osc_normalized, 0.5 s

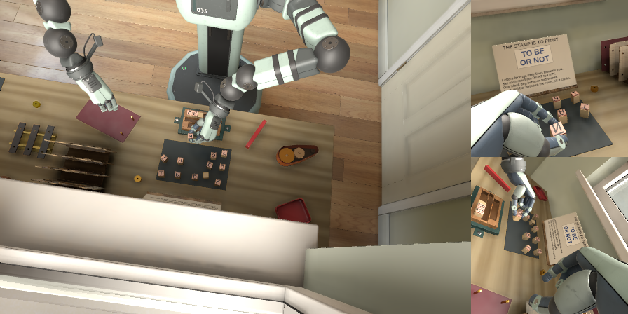R 494 -241 177, 4 0 -100, 65 76 3, 12, tips 13 22 104, 13 57 105, 5 36 62, -8 34 55. L 515 -9 74, 15 -64 -75, -98 -19 -3, 6, tips 13 -26 104, 14 -51 105, 6 -36 55, -9 -34 50. Base. Camera 857 101 1026, -30 4 -95, -14 99 8

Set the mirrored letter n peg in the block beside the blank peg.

[-0.001, 0.003, 0.001, 0.000, 0.000, 0.000, 0.70, 0.000, 0.000, 0.000, 0.000, 0.000, 0.000, 0.000, 0.000, 0.000, 0.000, 0.000, 0.000, -0.533, 0.201, -0.023, -0.011, 0.005, -0.229, 1.00, 0.000, 0.000, 0.000, 0.000, 0.000, 0.000, 0.000, -0.007, -0.003, 0.000, -0.005, -0.010, 0.000, 0.000, 0.000]
